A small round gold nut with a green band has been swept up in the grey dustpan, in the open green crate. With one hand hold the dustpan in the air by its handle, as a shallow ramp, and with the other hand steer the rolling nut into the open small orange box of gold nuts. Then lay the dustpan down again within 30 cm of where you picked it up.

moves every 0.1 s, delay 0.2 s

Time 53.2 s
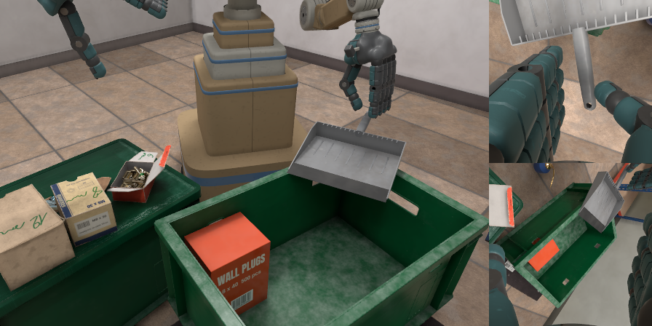C533 R440548442566574514574433509157t500404680i543593684m514593684r486593684l457593684e374516511 L585603485518596478423527557037t500543680i543480697m514480697r486480697l457480697e560567574

L498498492508492502500
L498498494506494502500
L498499496503496501500
L499499499501498501500
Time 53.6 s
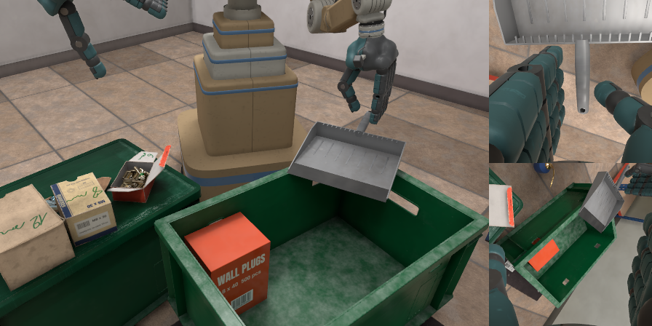C533 R440548442566574514574433509157t500404680i543593684m514593684r486593684l457593684e374516511 L584603481516599495414516548037t500543680i543480697m514480697r486480697l457480697e563564561

hold
L501499501500500500500
hold
hold
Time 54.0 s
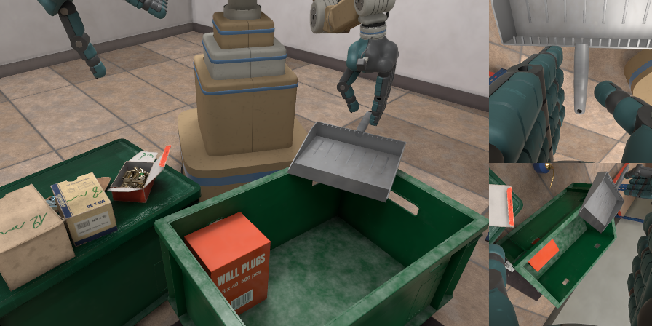C533 R440548442566574514574433509157t500404680i543593684m514593684r486593684l457593684e374516511 L583603480515599498413514546037t500543680i543480697m514480697r486480697l457480697e564564560

Lt500496501i500497500m500497500r500497500l500497500
Lt500489502i500510491m500510491r500510491l500510491
Lt500467500i500516472m500516472r500516472l500516472
Lt500460498i500509454m500509454r500509454l500509454
Lt500470498i500500457m500500457r500500457l500500457
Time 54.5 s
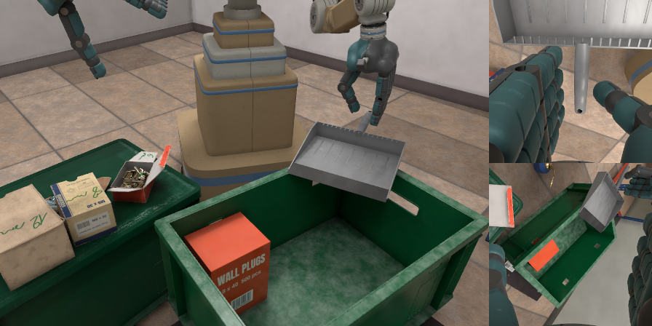C533 R440548442566574514574433509157t500404680i543593684m514593684r486593684l457593684e374516511 L583603480515599498413514546026t500538682i543486693m514486693r486486693l457486693e564564560

Lt500483500i500495477m500495477r500495477l500495477
Lt500494501i500496493m500496493r500496493l500496493
Lt500493500i500499495m500499495r500499495l500499495
Lt500498499
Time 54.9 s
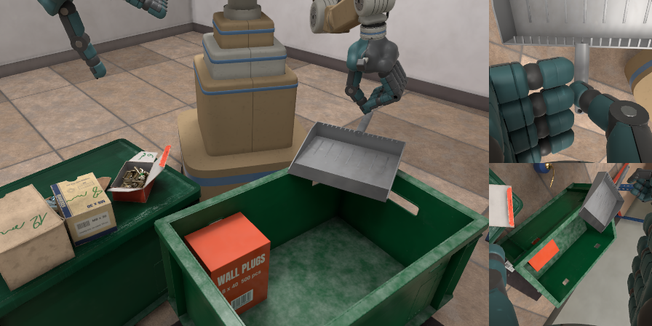C533 R440548442566574514574433509157t500404680i543593684m514593684r486593684l457593684e374516511 L583603480515599498413515546000t500507681i543491650m514491650r486491650l457491650e564564560

Lt500507499
Lt500507499
Lt500507499
Lt500507498
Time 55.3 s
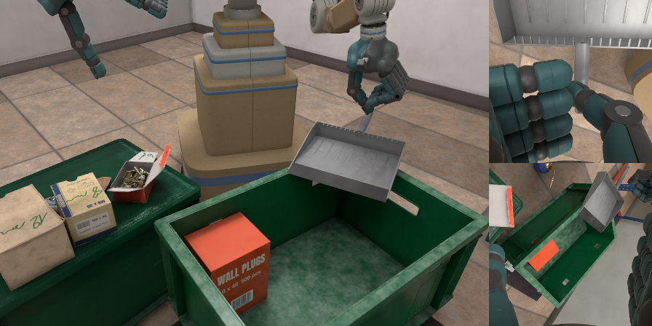C533 R440548442566574514574433509157t500404680i543593684m514593684r486593684l457593684e374516511 L583603480515599498413515546000t500507681i543491645m514491645r486491645l457491645e564564560

Lt500507498
Lt500508499
Lt500510500
Lt500512501
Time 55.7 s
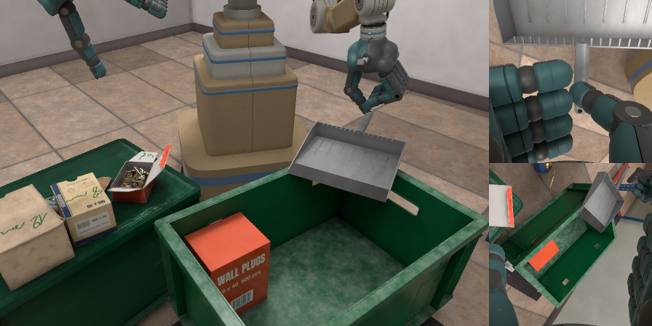C533 R440548442566574514574433509157t500404680i543593684m514593684r486593684l457593684e374516511 L583603480515599498413515546000t500514679i543491645m514491645r486491645l457491645e564564560

Lt500513501
Lt500513501
Lt500513501
Lt500513500
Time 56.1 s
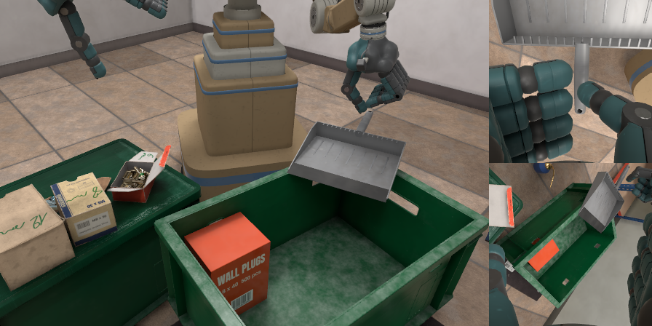C533 R440548442566574514574433509157t500404680i543593684m514593684r486593684l457593684e374516511 L583603480515599498413515546009t500526680i543491645m514491645r486491645l457491645e564564560

Lt500513500
hold
Lt500506500
hold
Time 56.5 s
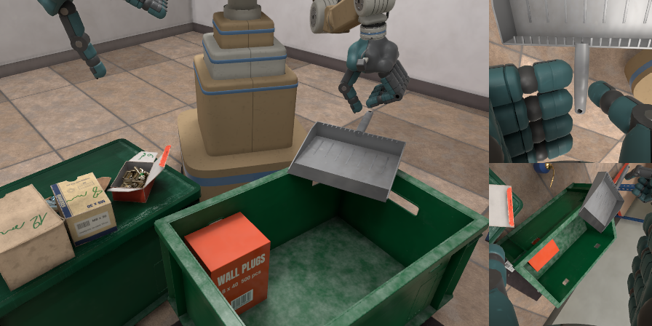C533 R440548442566574514574433509157t500404680i543593684m514593684r486593684l457593684e374516511 L583603480515599498413515546022t500539681i543491645m514491645r486491645l457491645e564564560

hold
hold
L500502500
L501507501501501500500
L501513502502501500500
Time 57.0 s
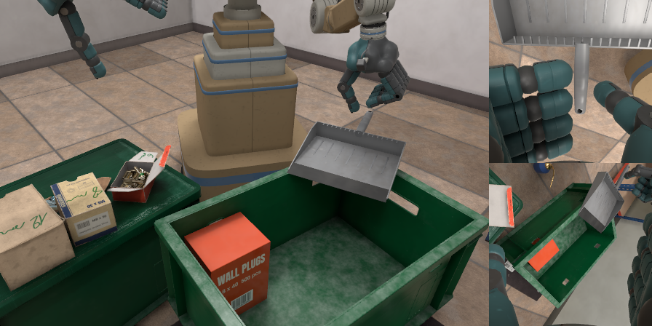C533 R440548442566574514574433509157t500404680i543593684m514593684r486593684l457593684e374516511 L583603480515599498413515546026t500543680i543491645m514491645r486491645l457491645e564564560

L502517502502501499500
L503519502502501499500
L503519503
L504517504501501500500
